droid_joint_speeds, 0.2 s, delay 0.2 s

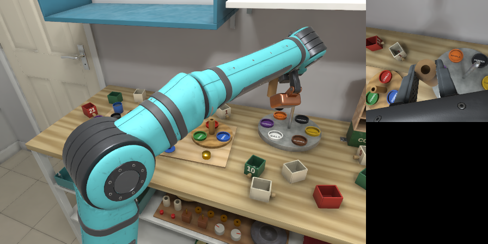R joints 47 6 83 40 65 117, 668 -471 253, 71 8 -70, 11 -99 -1, 27. Camera -154 -244 641, 82 10 -57, 8 -100 -6

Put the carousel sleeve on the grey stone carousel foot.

[0.00, 0.13, -0.19, -0.31, -0.21, 0.54, 0.99]
